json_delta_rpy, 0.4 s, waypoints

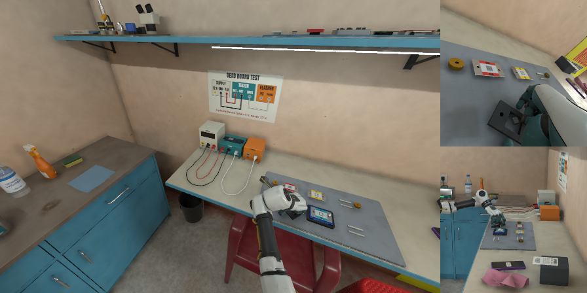R 542 -284 13, 12 -10 -99, 44 -89 15, 34, tips 15 13 111, 15 81 112, 6 43 74, -10 40 66, -21 39 59. Base. Camera 83 1 653, 82 3 -56, 4 -100 0

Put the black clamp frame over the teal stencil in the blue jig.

{"arm": {"position": {"x": -0.5, "y": 0.0, "z": -6.6}, "rotation": {"roll": -0.1, "pitch": 0.0, "yaw": 0.0}, "grip": 0.28, "thumb": {"thumb_x": 2.0, "thumb_y": 5.0, "thumb_z": -4.0}, "index": {"index_x": 1.0, "index_y": -5.0, "index_z": -4.0}, "middle": {"middle_x": 0.0, "middle_y": 0.0, "middle_z": 0.1}, "ring": {"ring_x": -0.4, "ring_y": 0.3, "ring_z": 0.2}, "little": {"little_x": 0.2, "little_y": -0.2, "little_z": -0.2}}, "base": {"forward": 0.1, "left": 0.0, "turn_left": 0.0}}
